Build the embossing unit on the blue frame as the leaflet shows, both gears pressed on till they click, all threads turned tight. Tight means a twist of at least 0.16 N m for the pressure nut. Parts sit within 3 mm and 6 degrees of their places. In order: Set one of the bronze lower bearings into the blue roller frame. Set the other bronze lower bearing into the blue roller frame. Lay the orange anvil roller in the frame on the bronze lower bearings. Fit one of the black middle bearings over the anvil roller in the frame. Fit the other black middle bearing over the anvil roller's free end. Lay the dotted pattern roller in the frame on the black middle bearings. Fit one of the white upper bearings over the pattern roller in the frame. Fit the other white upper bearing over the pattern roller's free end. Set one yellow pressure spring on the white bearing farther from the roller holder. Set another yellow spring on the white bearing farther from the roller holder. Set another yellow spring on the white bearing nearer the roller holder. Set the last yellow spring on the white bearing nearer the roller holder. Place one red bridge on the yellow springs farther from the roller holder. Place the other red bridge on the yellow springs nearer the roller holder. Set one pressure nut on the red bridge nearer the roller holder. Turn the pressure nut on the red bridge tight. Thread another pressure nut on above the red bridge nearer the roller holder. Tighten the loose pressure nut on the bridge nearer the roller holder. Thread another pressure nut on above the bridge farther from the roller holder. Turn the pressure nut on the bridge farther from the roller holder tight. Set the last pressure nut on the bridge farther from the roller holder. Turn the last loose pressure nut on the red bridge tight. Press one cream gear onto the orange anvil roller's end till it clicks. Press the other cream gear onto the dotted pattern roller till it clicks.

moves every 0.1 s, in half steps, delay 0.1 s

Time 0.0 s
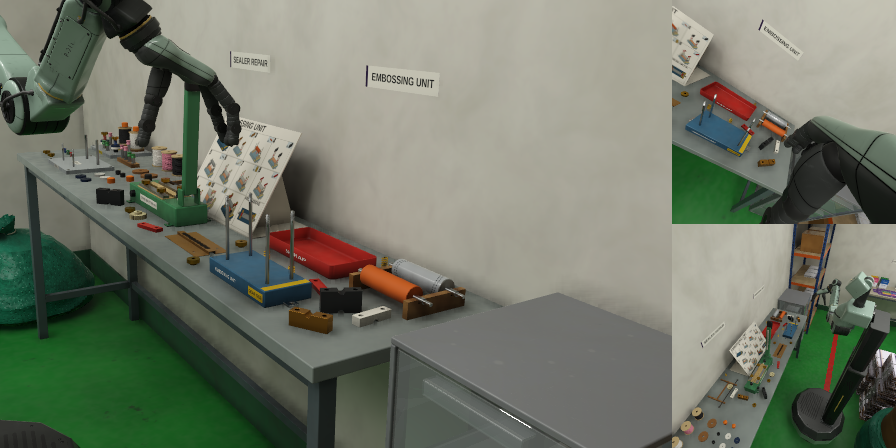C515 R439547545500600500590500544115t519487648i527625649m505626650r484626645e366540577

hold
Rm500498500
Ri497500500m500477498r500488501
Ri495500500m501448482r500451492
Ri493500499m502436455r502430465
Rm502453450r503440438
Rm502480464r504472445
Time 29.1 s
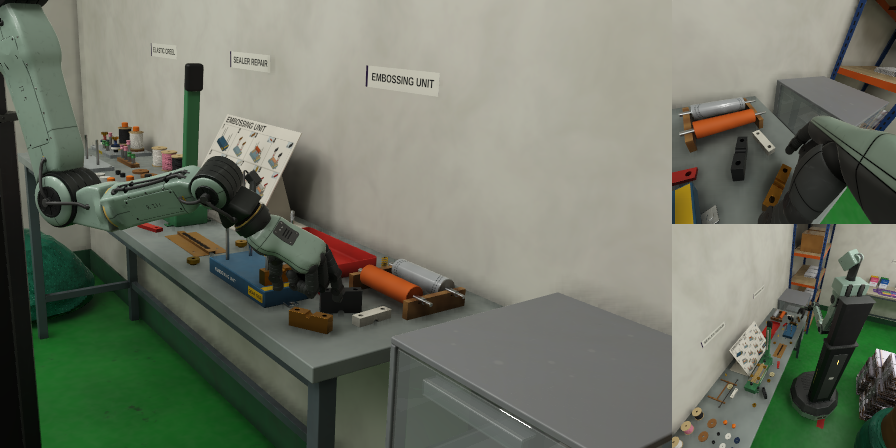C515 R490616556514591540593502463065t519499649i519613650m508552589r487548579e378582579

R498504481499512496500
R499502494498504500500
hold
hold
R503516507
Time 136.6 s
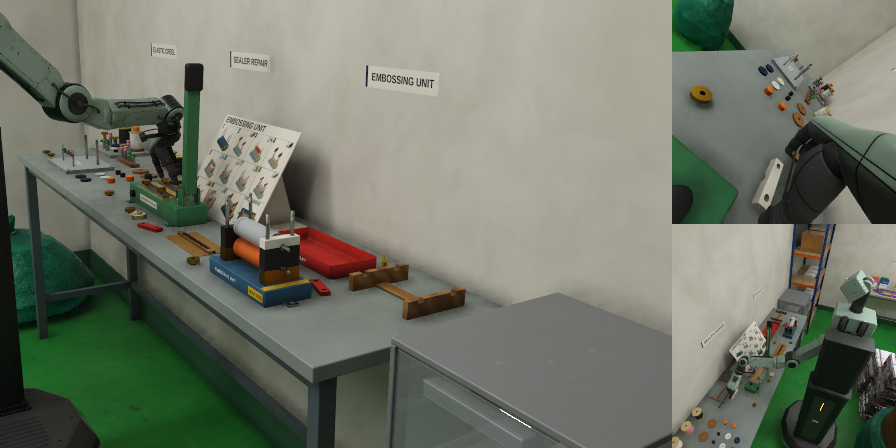C515 R369623821520597514444500583065t519499649i520613650m508552589r487549579e327555723

R505532504
R505524502
R504512502
hold
R500500500
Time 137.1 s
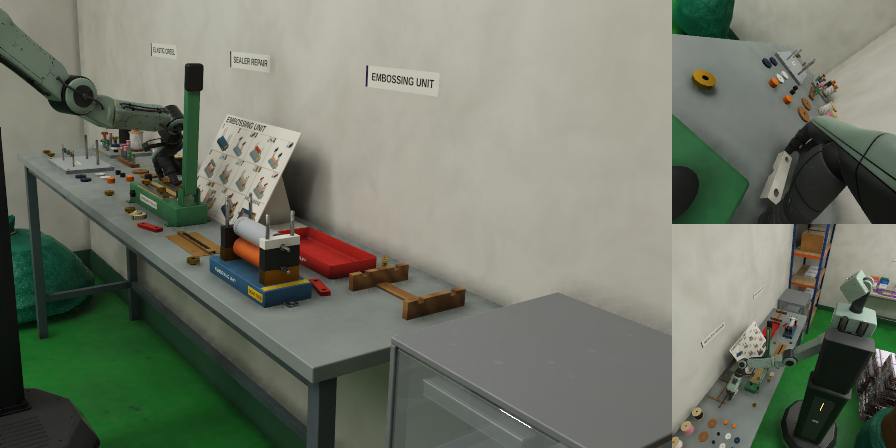C515 R370630822520597514444500583065t519499649i520613650m508552589r487549579e330550726

Rt500502500
Rt500505500i499497500
Ri500497500
Rt500505500i500497500
Rt500505500i500497500
Rt500505500i500497500
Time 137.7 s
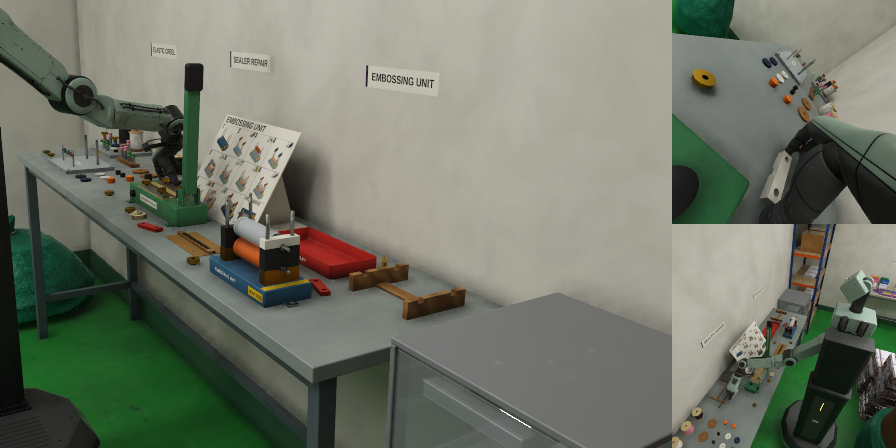C515 R370630822520597514444500583058t519504649i520610650m508552589r487549579e330550726

Rt500504500i500497500
Rt500504500i500497500
Rt500504500i500497500
Rt500504500i500497500
hold
Rt501511500i501489500m500500497r500500497
Rt501519499i501481500m500500496
Rt501520499i501480500r500500496
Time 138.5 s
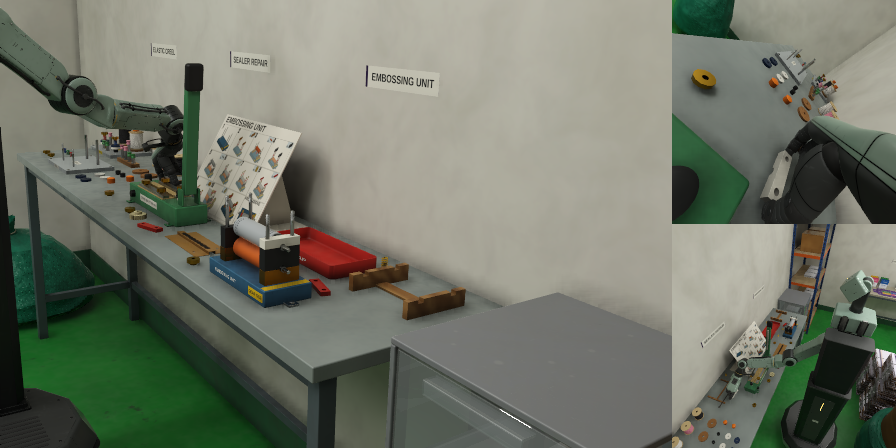C515 R370630822520597514444500583049t520510649i520606650m508552589r487549579e330550726

Rt501522498i502479499m500500496r500500497
Ri502479499m500500496r500500497
Rm500500496r500500497
Rm500500496r500501497
hold
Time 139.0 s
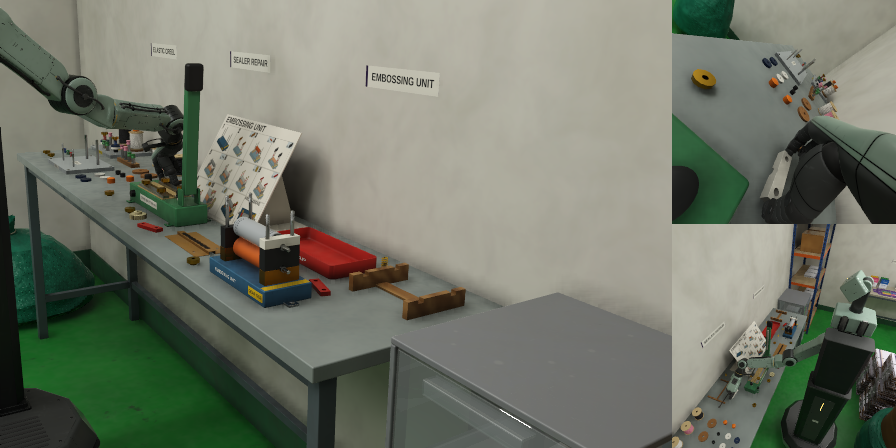C515 R370630822520597514444500583048t520511649i520604650m508552582r487549573e330550726

R500496500m500500496r500501497
R500476500
R503454499m500501497r500501497
R513438486501502498500
R525432469503506497500
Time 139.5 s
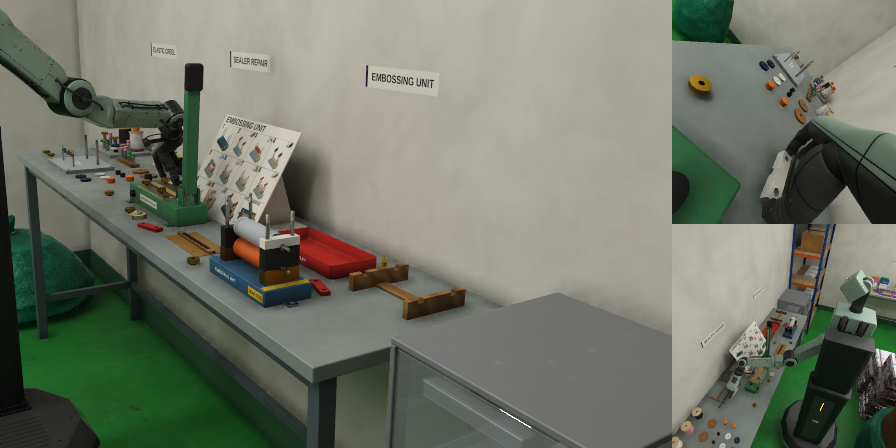C515 R370625822520597514444500583048t520511649i520604650m508553577r487550569e329552725

R537438451505510498500m500501499r500501499
R546448435505512498500
R547452423506512496500
R543452414507514494500
R536454409506516496500
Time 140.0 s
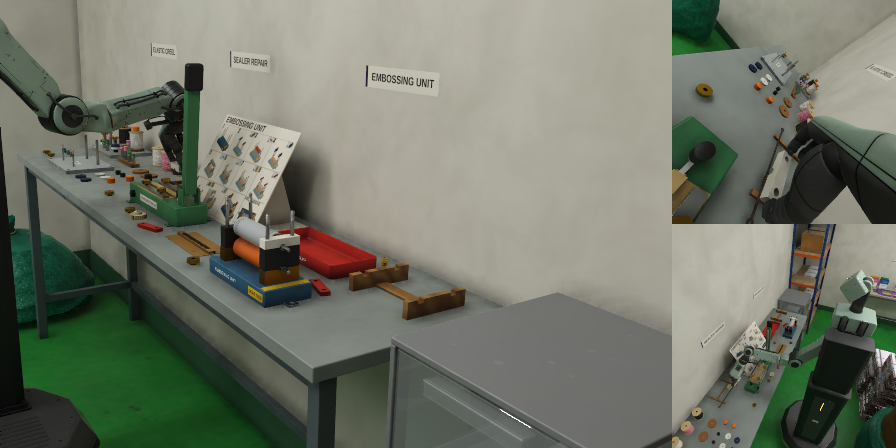C515 R381608808524595517451497587049t520511649i520604650m508554575r487552567e327562712

R529456406504516495500
R521458402504514495500
R514462399502514495500
R509468397502516496500
R502476396498516499500
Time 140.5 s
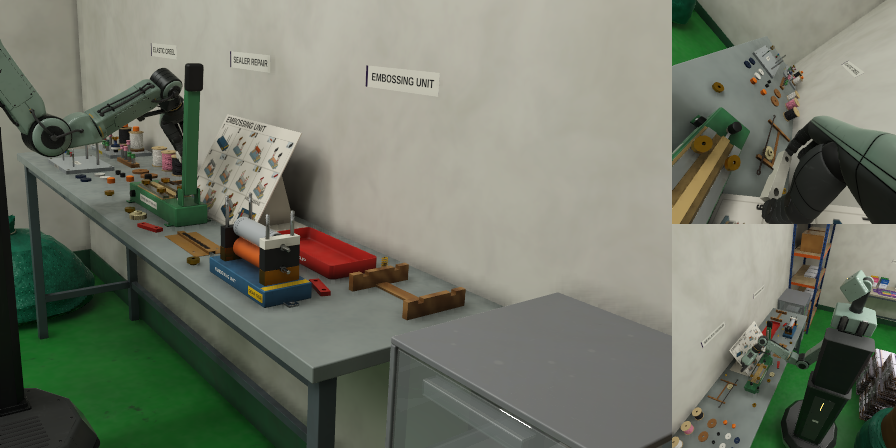C515 R388596782532593518464494593049t520511649i520604650m508554575r487552567e322573695

R498486396497516503500
R494496395496518505500
R490500393496520505500
R490502393494520504500
R490504393497522503500
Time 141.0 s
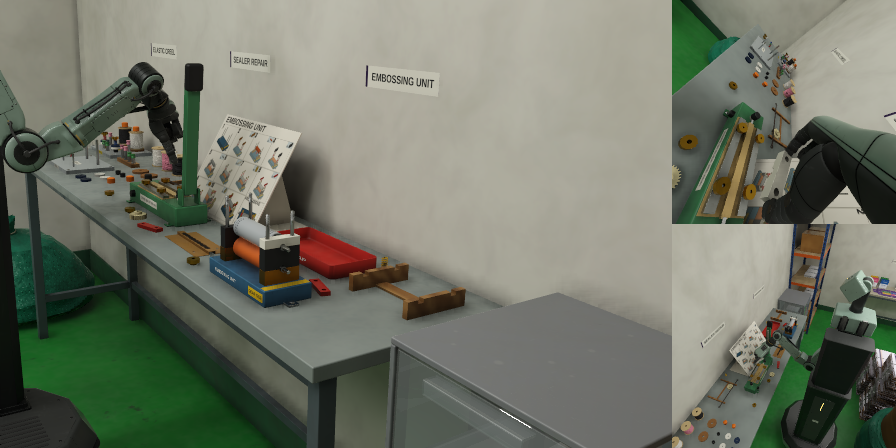C515 R387592752533594512480494598049t520511649i520604650m508554575r487552567e313580681

R490504393497524501500
R487504391497526501500
R484502392497528501500
R484500399498528499500
R487498405498528499500
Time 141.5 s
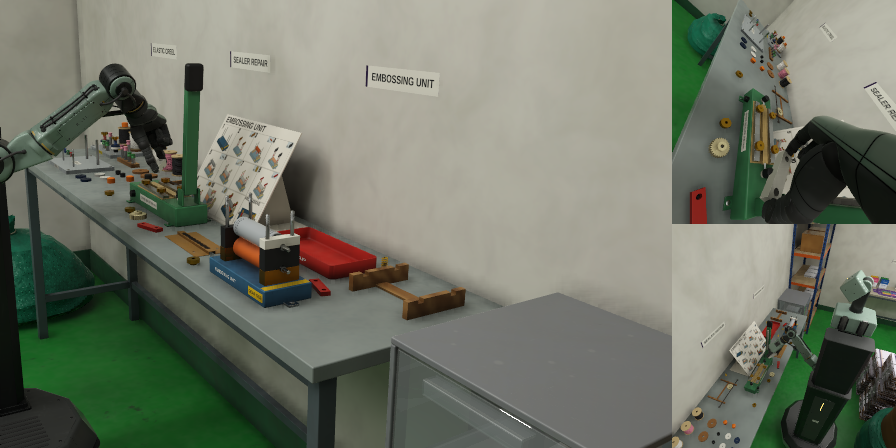C515 R384592722534594503503495600049t520511649i520604650m508554575r487552567e299585669

R515498417499526502500
R548498427498526504500
R575498435498526504500
R588498440498526504500
R590496439498524504500
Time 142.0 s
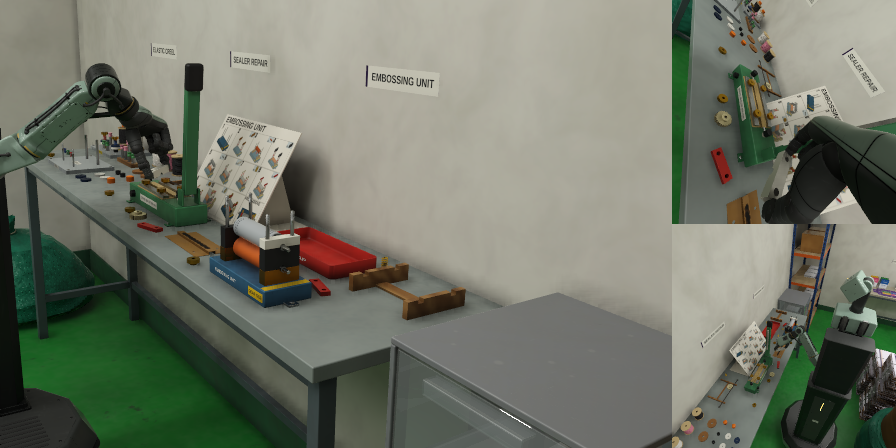C515 R391591700532595496528495596049t520511649i520604650m508554575r487552567e298585665

R589494437499524502500
R587494431499524502500
R584492428499524502500
R582490425499524502500
R578488423499524502500
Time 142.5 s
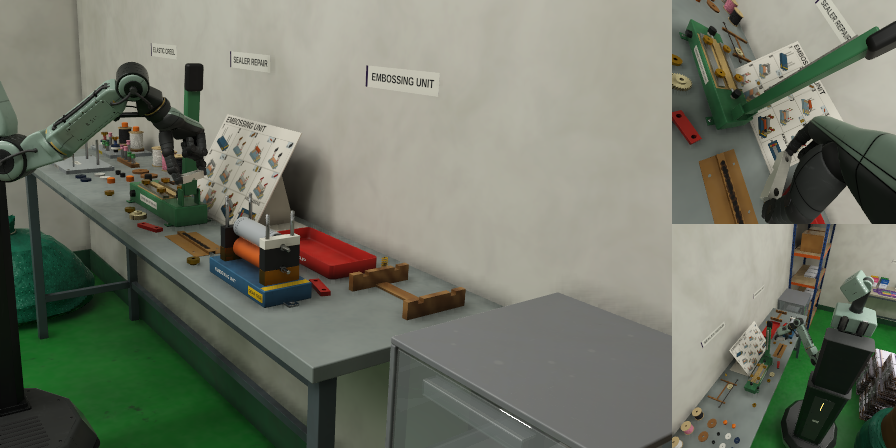C515 R415590681526596489549496587049t520511649i520604650m508554575r487552567e317580662

R572484420499524502500
R568482416499522502500
R565482413499522502500
R562480409500524500500
R557478407500524500500
